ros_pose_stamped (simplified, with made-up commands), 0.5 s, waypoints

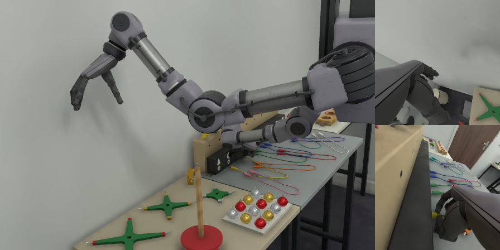R 460 -503 16, 19 -13 -97, -69 -73 -4, 0, tips 13 42 107, 22 56 110, 5 45 63, -12 43 56, -28 40 51. L 692 238 496, -6 9 -99, -86 -51 1, 96, tips 15 12 123, 26 -105 124, 5 -106 125, -16 -106 122, -40 -102 103. Base. Camera 63 1173 806, 35 -88 -34, -94 -34 -6
right_pose: {position: {x: 0.4600, y: -0.5030, z: 0.0159}, orientation: {x: 0.922, y: -0.368, z: 0.114, w: 0.025}}
right_gripper: {position: 0.0000}
right_thumb: {thumb_x: 0.0132, thumb_y: 0.0415, thumb_z: 0.1068}
right_index: {index_x: 0.0216, index_y: 0.0558, index_z: 0.1098}
right_middle: {middle_x: 0.0050, middle_y: 0.0446, middle_z: 0.0631}
right_ring: {ring_x: -0.0117, ring_y: 0.0426, ring_z: 0.0560}
right_little: {little_x: -0.0277, little_y: 0.0401, little_z: 0.0508}
left_pose: {position: {x: 0.6922, y: 0.2376, z: 0.4959}, orientation: {x: -0.869, y: 0.492, z: 0.048, w: 0.023}}
left_gripper: {position: 0.0960}
left_thumb: {thumb_x: 0.0150, thumb_y: 0.0120, thumb_z: 0.1231}
left_index: {index_x: 0.0259, index_y: -0.1054, index_z: 0.1244}
left_middle: {middle_x: 0.0050, middle_y: -0.1062, middle_z: 0.1253}
left_ring: {ring_x: -0.0161, ring_y: -0.1063, ring_z: 0.1217}
left_little: {little_x: -0.0397, little_y: -0.1020, little_z: 0.1032}
base: {forward: 0.0000, left: 0.0000, turn_left: 0.000}

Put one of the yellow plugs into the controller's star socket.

right_pose: {position: {x: 0.4554, y: -0.5021, z: 0.0161}, orientation: {x: 0.922, y: -0.368, z: 0.116, w: 0.025}}
right_thumb: {thumb_x: 0.0159, thumb_y: 0.0408, thumb_z: 0.1063}
right_index: {index_x: 0.0216, index_y: 0.0521, index_z: 0.1070}
right_middle: {middle_x: 0.0050, middle_y: 0.0446, middle_z: 0.0661}
right_ring: {ring_x: -0.0117, ring_y: 0.0416, ring_z: 0.0590}
right_little: {little_x: -0.0277, little_y: 0.0391, little_z: 0.0528}
left_pose: {position: {x: 0.6938, y: 0.2373, z: 0.4970}, orientation: {x: -0.869, y: 0.492, z: 0.047, w: 0.024}}
base: {forward: 0.0003, left: -0.0001, turn_left: 0.001}
